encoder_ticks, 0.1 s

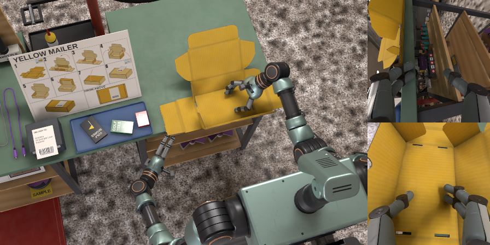R joints 25 -8 75 29 -96 0, 547 -38 862, 1 59 -80, 99 10 9, 60, tips 0 -39 145, 12 38 147, -12 37 146. L joints -13 22 75 120 -47 -113, 469 248 786, 71 -66 -24, -17 16 -97, 59, tips 0 39 146, 12 -38 146, -12 -38 147. Torso joints 751. Base. Camera -61 409 2583, 31 -13 -94, -28 -96 4
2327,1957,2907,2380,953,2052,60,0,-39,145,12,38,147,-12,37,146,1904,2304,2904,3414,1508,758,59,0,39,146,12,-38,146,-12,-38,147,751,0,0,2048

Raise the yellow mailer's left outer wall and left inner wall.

2321,1957,2896,2375,972,2040,44,0,-34,146,12,38,147,-12,34,147,1883,2338,2992,3341,1532,871,59,0,38,145,12,-38,146,-12,-37,147,750,0,0,2048
